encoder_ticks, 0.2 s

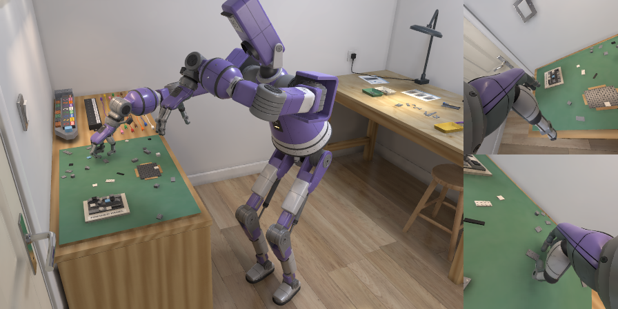R joints 86 55 -49 73 59 -58 16, 641 -409 24, 0 0 -100, 100 -7 0, 12, tips 18 28 107, 18 66 108, 7 44 74, -10 40 66. L joints 132 16 -78 99 66 -98 79, 532 -39 251, 0 0 -100, -100 0 0, 96, tips 15 12 123, 21 -106 124, 4 -106 125, -13 -107 122. Torso joints 364. Base. Camera 1205 1005 766, -60 -66 -46, -74 67 0
3022,2679,1493,2877,2717,1385,2233,12,18,28,107,18,66,108,7,44,74,-10,40,66,3554,2232,1165,3175,2800,933,2941,96,15,12,123,21,-106,124,4,-106,125,-13,-107,122,364,0,0,2048

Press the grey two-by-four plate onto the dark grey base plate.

3014,2662,1488,2871,2698,1396,2247,13,18,27,107,18,66,108,7,44,74,-10,41,65,3554,2231,1165,3175,2800,933,2942,96,15,12,123,21,-106,124,4,-106,125,-13,-107,122,364,0,0,2048
